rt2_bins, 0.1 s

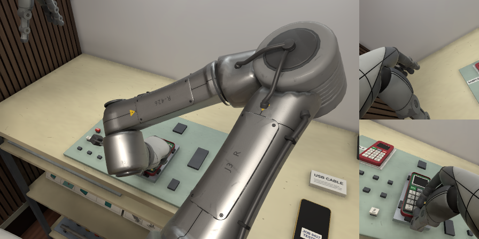R 475 -68 39, 12 21 -97, 95 -30 5, 0, tips 18 40 123, 19 60 124, 7 47 75, -10 45 66. L 595 263 323, 0 0 -100, -100 0 0, 104, tips 9 10 133, 25 -112 135, 7 -113 135, -11 -113 131. Camera 25 -299 628, 73 23 -65, 32 -95 2

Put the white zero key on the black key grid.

0 128 128 128 128 128 128 255 128 127 128 128 129 128 128 128 128 128 128 128 128 128 128 128 128 128 0 128 128 128 128 128 128 128 128 128 128 128 128
